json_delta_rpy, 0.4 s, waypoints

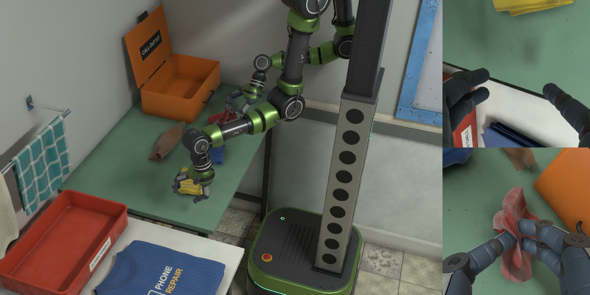R 406 -55 82, 68 29 -67, 69 -57 45, 0, tips 0 -7 142, 12 9 145, -12 10 145. L 364 510 93, 46 0 -89, -89 0 -46, 59, tips 0 38 145, 12 -37 147, -12 -38 147. Base. Camera -241 1843 1401, 27 -75 -60, -94 -35 1

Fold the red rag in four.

{"right": {"position": {"x": -24.4, "y": 23.0, "z": -25.0}, "rotation": {"roll": -3.6, "pitch": -3.0, "yaw": -0.5}, "thumb": {"thumb_x": 0.0, "thumb_y": 11.9, "thumb_z": -6.2}, "index": {"index_x": 0.0, "index_y": -10.4, "index_z": -4.3}, "middle": {"middle_x": 0.0, "middle_y": -13.1, "middle_z": -5.8}}, "left": {"position": {"x": -0.6, "y": -0.8, "z": 0.0}, "rotation": {"roll": 0.1, "pitch": 0.4, "yaw": -0.2}, "thumb": {"thumb_x": 0.0, "thumb_y": 0.3, "thumb_z": 0.0}, "index": {"index_x": 0.0, "index_y": -0.3, "index_z": 0.1}, "middle": {"middle_x": 0.0, "middle_y": -0.6, "middle_z": 0.0}}, "base": {"forward": 0.1, "left": 0.6, "turn_left": 0.0}}
